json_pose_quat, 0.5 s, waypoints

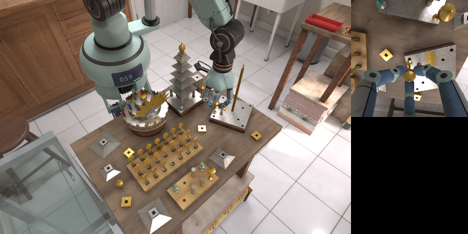R 456 186 101, 0 -1 -100, 18 98 -1, 18, tips 0 -17 146, 15 8 146, -15 8 146. Base. Camera 856 -201 655, -57 31 -76, 51 86 -3
{"arm": {"position": [0.456, 0.186, 0.101], "rotation": [0.002, 0.092, 0.996, -0.004], "gripper": 0.018, "thumb": [0.000, -0.017, 0.146], "index": [0.015, 0.008, 0.146], "middle": [-0.015, 0.008, 0.146]}, "base": [0.000, 0.000, 0.000]}

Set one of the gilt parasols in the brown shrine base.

{"arm": {"position": [0.456, 0.186, 0.093], "rotation": [0.003, 0.092, 0.996, 0.001], "gripper": 0.003, "thumb": [0.000, -0.010, 0.143], "index": [0.005, 0.003, 0.141], "middle": [-0.005, 0.003, 0.141]}}
